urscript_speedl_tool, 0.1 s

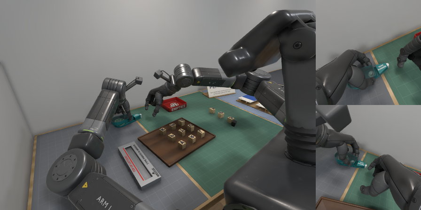R -40 356 672, -36 91 -21, -52 0 86, 35, tips 15 12 124, 15 81 125, 6 44 74, -10 40 66, -22 39 59. L -145 386 682, 27 95 15, 51 -1 -86, 35, tips 15 -22 124, 24 -71 125, 6 -74 125, -10 -43 56, -22 -41 51. Base. Camera 418, -1 44 90, 100 2 0

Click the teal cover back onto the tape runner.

speedl(in_tool([0.000, 0.000, 0.000, 0.00, 0.00, 0.00]), a=5) # right
rq_move(161) # right
set_thumb([0.000, 0.000, 0.000]) # right
set_index([0.000, 0.000, 0.000]) # right
set_middle([0.000, 0.000, 0.000]) # right
set_ring([0.000, 0.000, 0.000]) # right
set_little([0.000, 0.000, 0.000]) # right
speedl(in_tool([-0.003, 0.008, 0.025, 0.00, 0.00, 0.00]), a=5) # left
rq_move(202) # left
set_thumb([0.000, 0.000, 0.000]) # left
set_index([0.000, 0.000, 0.000]) # left
set_middle([0.000, 0.000, 0.000]) # left
set_ring([0.000, 0.000, 0.000]) # left
set_little([0.000, 0.000, 0.000]) # left
set_base([0.000, 0.000, 0.00])
